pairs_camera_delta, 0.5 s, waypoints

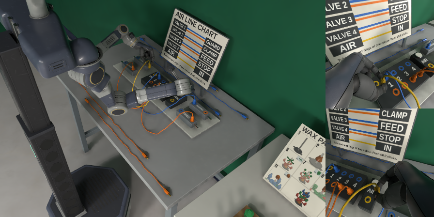R 79 -100 1502, -40 28 87, 74 -47 49, 2, tips 15 36 124, 16 60 125, 6 45 62, -11 43 56, -22 42 51. L -77 -256 1679, 21 96 20, -92 26 -29, 3, tips 15 -34 124, 16 -59 124, 6 -45 62, -10 -43 55, -22 -42 50. Base. Camera 1980, 1 -72 -70

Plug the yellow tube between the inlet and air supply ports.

R: position x=-14 y=-6 z=+14 rotation rx=-0.1 ry=+3.7 rz=+3.7 grip=-2 thumb thumb_x=+1 thumb_y=+13 thumb_z=-4 index index_x=+2 index_y=-12 index_z=-4 middle middle_x=+0 middle_y=-1 middle_z=+1 ring ring_x=+0 ring_y=+0 ring_z=+0 little little_x=+0 little_y=+0 little_z=+0 | L: position x=+8 y=-2 z=+9 rotation rx=-0.5 ry=-4.5 rz=-4.3 grip=-3 thumb thumb_x=+2 thumb_y=-16 thumb_z=-5 index index_x=+2 index_y=+14 index_z=-5 middle middle_x=+0 middle_y=+0 middle_z=+1 ring ring_x=+0 ring_y=+0 ring_z=+0 little little_x=+1 little_y=+0 little_z=+0 | base forward=+0 left=+0 turn_left=+0.0
